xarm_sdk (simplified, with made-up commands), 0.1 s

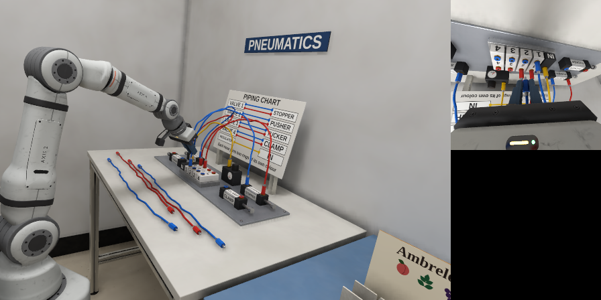R 631 -120 955, 66 -16 -74, 24 97 0, 13. Base. Camera -343 -658 1240, 90 37 -24, 40 -91 11
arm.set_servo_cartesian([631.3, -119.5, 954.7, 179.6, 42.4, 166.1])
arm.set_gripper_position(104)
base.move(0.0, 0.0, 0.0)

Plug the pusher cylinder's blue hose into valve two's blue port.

arm.set_servo_cartesian([642.3, -120.9, 929.4, 179.6, 42.5, 166.2])
arm.set_gripper_position(3)
base.move(-0.2, 0.0, 0.0)
